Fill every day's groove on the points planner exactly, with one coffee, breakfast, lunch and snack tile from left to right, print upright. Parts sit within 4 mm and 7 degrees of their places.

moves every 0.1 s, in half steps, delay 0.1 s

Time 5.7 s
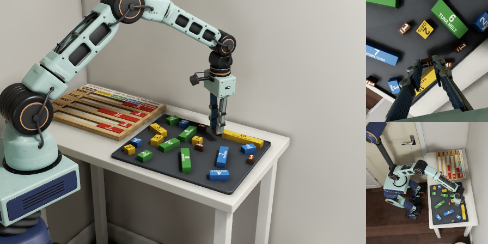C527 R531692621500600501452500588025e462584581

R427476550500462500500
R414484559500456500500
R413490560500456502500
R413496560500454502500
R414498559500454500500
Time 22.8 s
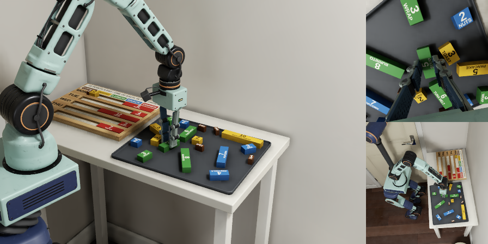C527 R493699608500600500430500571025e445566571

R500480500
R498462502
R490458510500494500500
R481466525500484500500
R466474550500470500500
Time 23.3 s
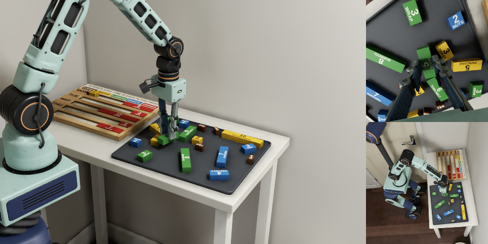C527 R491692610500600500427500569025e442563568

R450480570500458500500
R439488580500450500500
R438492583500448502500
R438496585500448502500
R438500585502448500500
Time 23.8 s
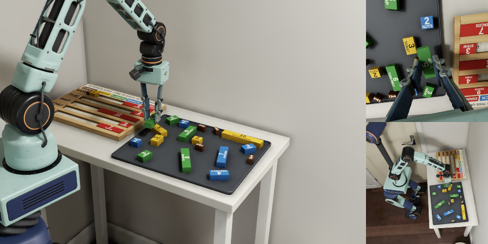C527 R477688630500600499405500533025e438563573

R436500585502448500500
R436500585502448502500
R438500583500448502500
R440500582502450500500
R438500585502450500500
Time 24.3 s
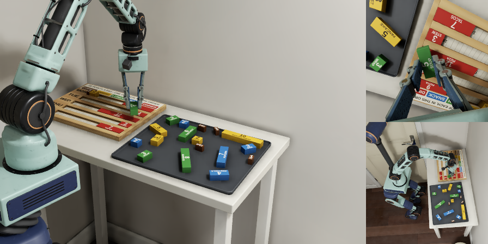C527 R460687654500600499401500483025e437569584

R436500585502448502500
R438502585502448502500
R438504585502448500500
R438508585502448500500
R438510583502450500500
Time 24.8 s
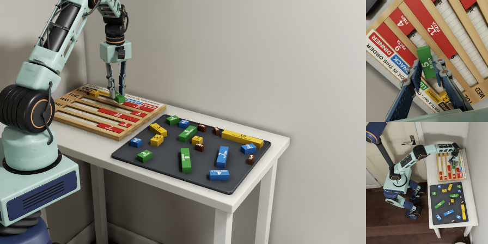C527 R443688678500600500422500438025e435579597

R448510572502456500500
R456508561502462500500
R470508541502474502500
R483504524502486502500
R494502509500494500500
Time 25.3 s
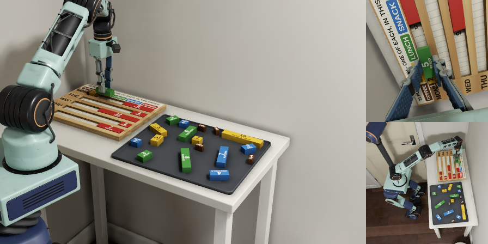C527 R431691694500600500447500415025e431593610

R497500503500498500500
hold
hold
R500508500
R500516502
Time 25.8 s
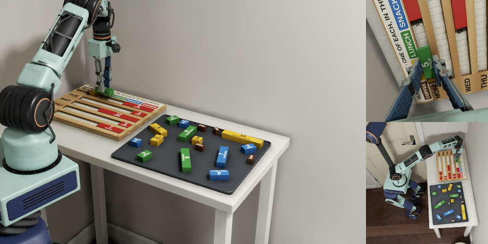C527 R431691695500600500449500414025e430594611

R500522500
R498520500
R498518500
R498516502
R500512500
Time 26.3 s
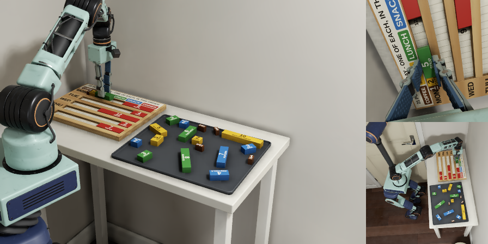C527 R430696695500600500449500414025e431596612

R500506500500500500510
hold
hold
hold
R500498500
R500482500
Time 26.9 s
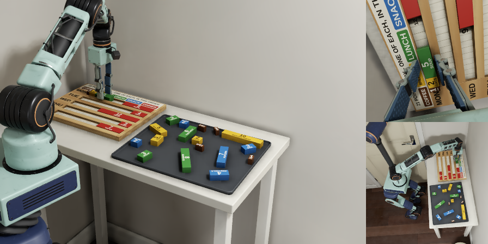C527 R430697695500600500449500414035e431597613

R502468498
R508470488500506500500
R519480475500514500500
R537486453500528500500
R553488433500540500500
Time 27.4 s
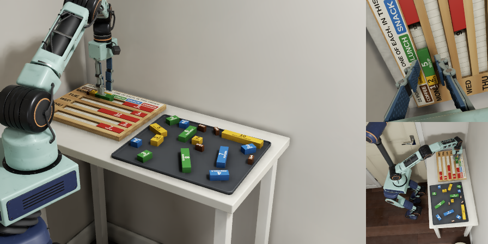C527 R432692692500600500445500417035e431592610

R561492422500544500500
R564494419498546500500
R562498419498546500500
R564500419498546500500
R566500416498548500500
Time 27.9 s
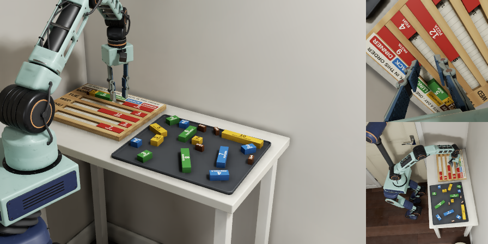C527 R448690671500600501416500446035e436577595

R566500418498548500500
R562500419498546500500
R562500419498546498500
R564500419498546498500
R566500418500546500500
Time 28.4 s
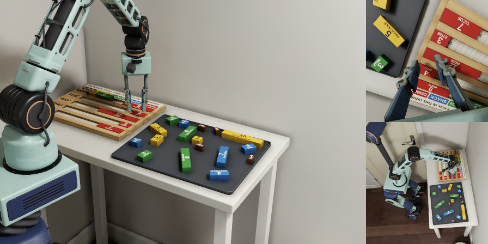C527 R466690648500600500401500489035e439569582

R564500419500548500500
R562500419498546500500
R562500419498546500500
R565500421498546500500
R564500419498546500500
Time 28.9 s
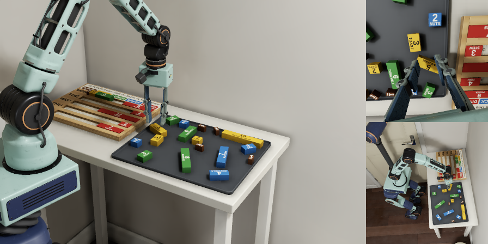C527 R483690625500600501406499534035e441564572

R566500418500546498500
R564500419500546498500
R564500417498548500500
R564500419498548500500
R564500419498546500500
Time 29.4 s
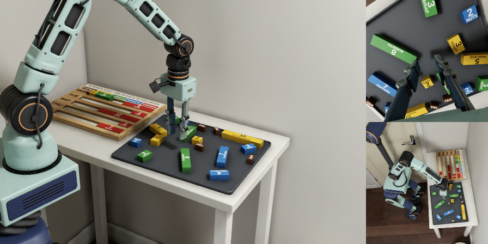C527 R501690603500600501430499571035e445563565

R564502419500546500500
R566506416500548498500
R564510417500548498500
R565512421500546498500
R556516429498540500500
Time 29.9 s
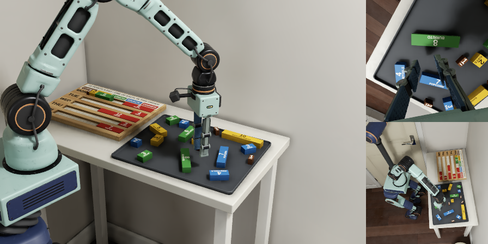C527 R518691580500600501468499595035e453566560

R545514441498532500500
R532510460500522498500
R520506477500514498500
R508504490
hold
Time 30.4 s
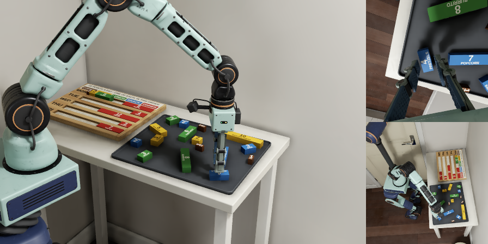C527 R529694566500600500495500600035e460571558

R500500500
R500500500500500500500
R500502500
R500516500500502500500
R498528500
R498524500
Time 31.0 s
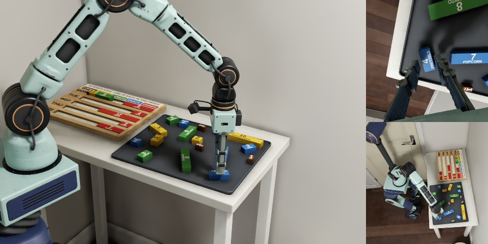C527 R529695565500600500496500600035e461571558

R500512500500500500479
R500506500
hold
hold
hold
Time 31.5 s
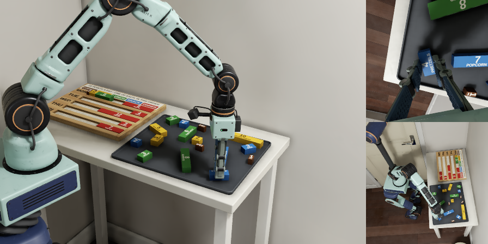C527 R529699565500600500496500600026e463573558

hold
R500496500
R500478500
R498460502
R492458512500494500500
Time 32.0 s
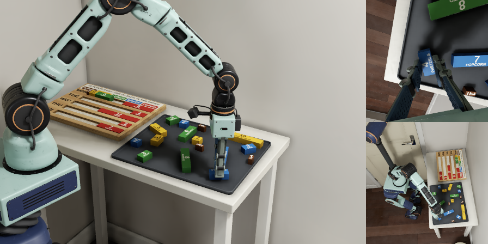C527 R529697565500600500496500600025e462572558

R481466527500484500500
R462476551500468500500
R446480575500454500500
R439486587500446500500
R437492589500446500500
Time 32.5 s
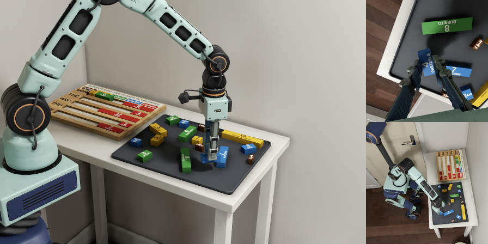C527 R520688579501600500469500595025e451565560

R433498590500446502500
R433498590500444502500
R435500590500444500500
R435500590502446500500
R435500590500446502500
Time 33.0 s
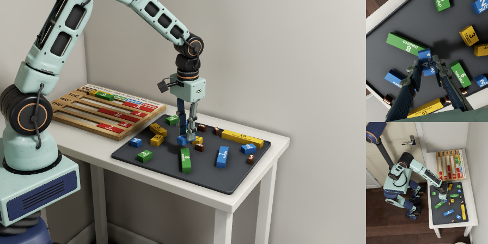C527 R504687601500600500429501570025e446563565

R437500589500446502500
R437500589500446502500
R435500588502444500500
R435500588502446500500
R437500589502446500500
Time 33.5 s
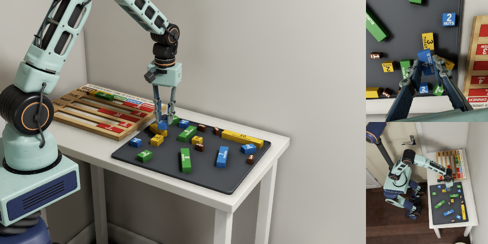C527 R487688626500600499403500524025e442565572

R437500589500446502500
R435500590500446502500
R437500587502446500500
R437500587502446500500
R435502590502446502500
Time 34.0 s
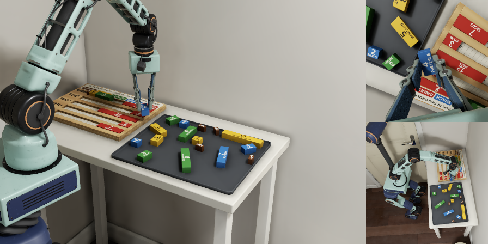C527 R469688651500600499404500472025e441570583

R435504590502446502500
R437506589502446500500
R438508585502448500500
R443510578502452500500
R454510563502462500500
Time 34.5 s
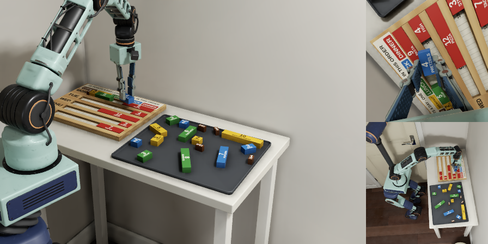C527 R452689676500600499430499428025e439581598

R470508543502474502500
R483506524502484502500
R492502512
R499500504500498500500
R502500500
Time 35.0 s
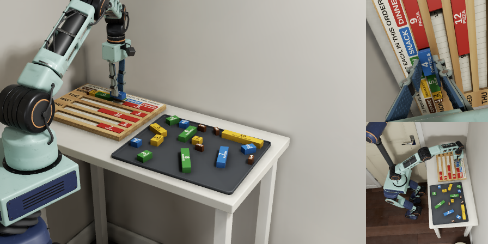C527 R444691686500600500449500414025e437589605

hold
hold
hold
R500508500
R498514500500498500500
R496516501
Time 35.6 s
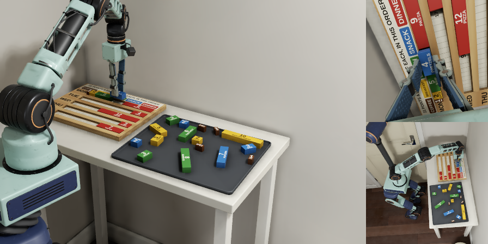C527 R444691686500600500449500414025e437589605

R497514503
R498514502
R500516500
R500516500
R500514500
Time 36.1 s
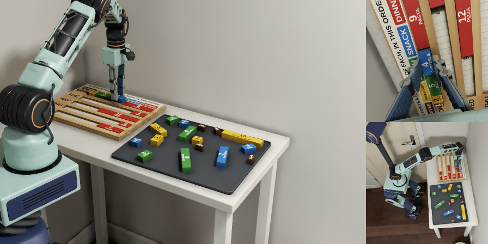C527 R444695687500600500450500414025e438591607

hold
hold
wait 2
R498502498
hold
hold
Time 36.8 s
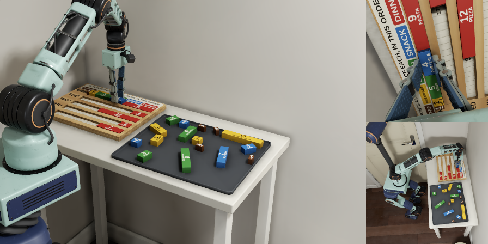C527 R444697687500600500450500414025e438592607

hold
R500502500500500500510
hold
hold
hold
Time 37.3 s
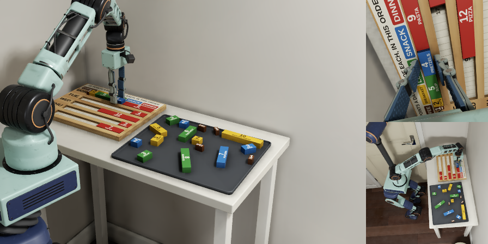C527 R443698687500600500450500414035e437592607

R500490500
R500474500
R505466497500504500500
R516474490500510500500
R538484478500522500500
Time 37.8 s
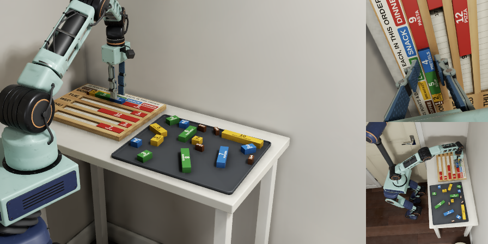C527 R445692686500600500447500415035e437589605

R563488460500538500500
R577490451500550500500
R583496447500554500500
R585498447498554500500
R587498447498554500500
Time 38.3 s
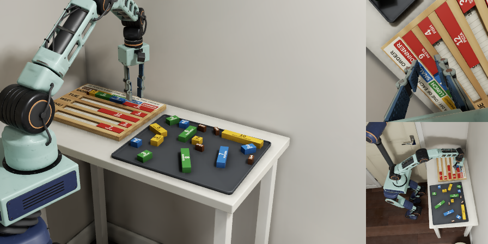C527 R463690674500600500418500443035e442583598

R585500447500554500500
R585500447500554500500
R587500447500554500500
R585502447498554500500
R585502447498554498500
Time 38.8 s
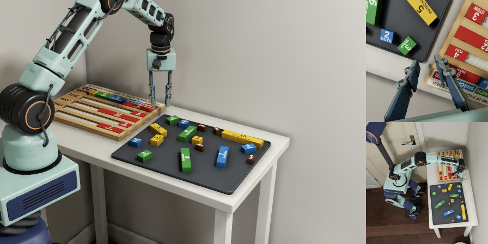C527 R486690659499600501400500491035e448580590

R585504447500554498500
R587508447500554500500
R585512447500554500500
R579514450498550500500
R567514459500542500500
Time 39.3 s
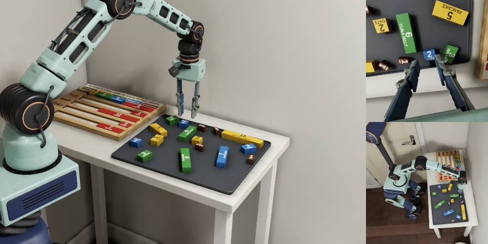C527 R510692644500600500409500542035e456583586

R551512469500532498500
R532508479500520498500
R516506490500512500500
hold
R502500500
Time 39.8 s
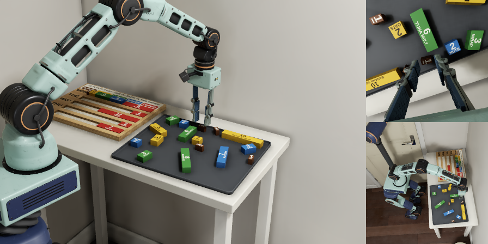C527 R520694638499600501421499562035e461586585

hold
hold
R500514500
R500526500
R500524500
R500514500
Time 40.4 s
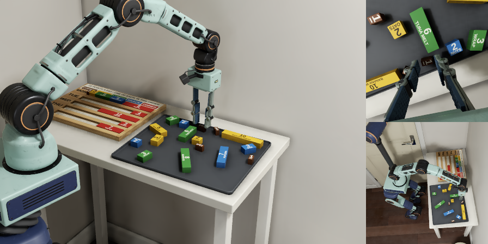C527 R520697638500600500421499561035e462588585

hold
hold
R500498500500500498479
hold
hold
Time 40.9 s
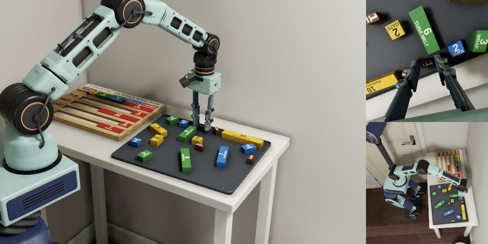C527 R520699637500600500421500561035e462588586

hold
hold
hold
R500498500
R500480500
R498460502500502500500
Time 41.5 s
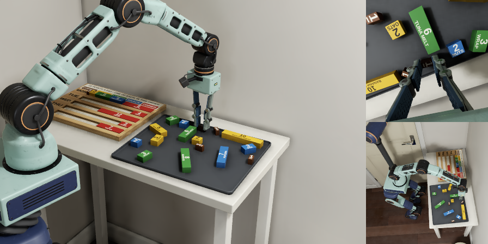C527 R520699638500600500421500561025e461588586

R487458507500506502500
R470466515500510502500
R443476529498520500500
R417480540498530500500
R402488548498536500500
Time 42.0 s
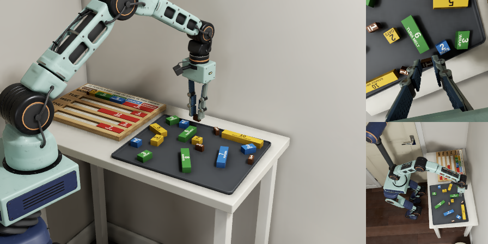C527 R511689642500600500429500571025e453581587

R402492548500536500500
R404496549500536500500
R400498550498538502500
R400500550498538500500
R402500548500536500500
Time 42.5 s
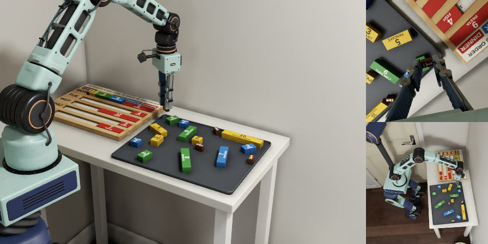C527 R486687655500600500455500589025e440577592

R400500548500536500500
R400500550500538500500
R402502550500538500500
R402500550500538502500
R402500548500536502500
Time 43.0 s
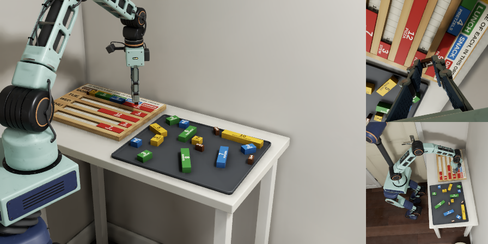C527 R459687669500600500489500599025e425576599

R402502548500536500500
R400502550500538500500
R402504550500538500500
R402506548500536500500
R404508547500536500500
